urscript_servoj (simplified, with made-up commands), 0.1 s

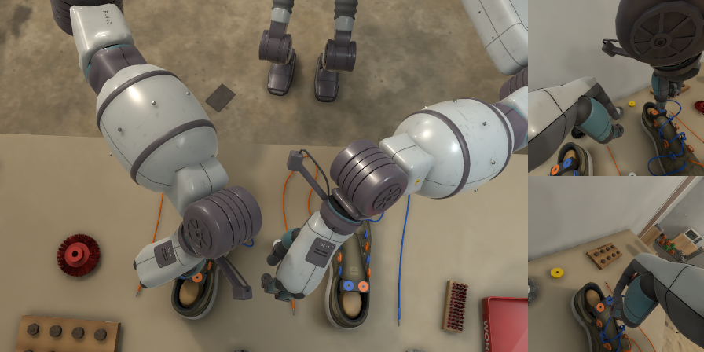R joints 147 23 -104 70 -105 102 -74, 939 -169 159, -2 3 -100, 41 -91 -3, 0, tips 25 49 134, 28 64 136, 9 56 79. L joints 126 32 -68 90 65 -67 58, 916 -2 205, 9 -38 -92, -99 9 -14, 3, tips 22 -41 153, 24 -75 155, 9 -55 93. Torso joints 246. Base. Camera 980 5 1023, -27 -6 -96, -16 99 -1
right: servoj([2.5585, 0.3972, -1.8111, 1.2154, -1.8329, 1.7851, -1.2834])
right: rq_move(255)
right: set_thumb([0.025, 0.049, 0.134])
right: set_index([0.028, 0.064, 0.136])
right: set_middle([0.009, 0.056, 0.079])
left: servoj([2.1919, 0.5638, -1.1880, 1.5705, 1.1305, -1.1688, 1.0154])
left: rq_move(248)
left: set_thumb([0.022, -0.041, 0.153])
left: set_index([0.024, -0.075, 0.155])
left: set_middle([0.009, -0.055, 0.093])
set_torso([0.246])
set_base([0.000, 0.000, 0.0000])

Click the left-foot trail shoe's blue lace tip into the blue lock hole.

right: servoj([2.5557, 0.3972, -1.8117, 1.2169, -1.8340, 1.7833, -1.2806])
right: set_thumb([0.027, 0.068, 0.122])
right: set_index([0.032, 0.047, 0.123])
right: set_middle([0.009, 0.055, 0.079])
set_base([0.000, 0.000, 0.0001])
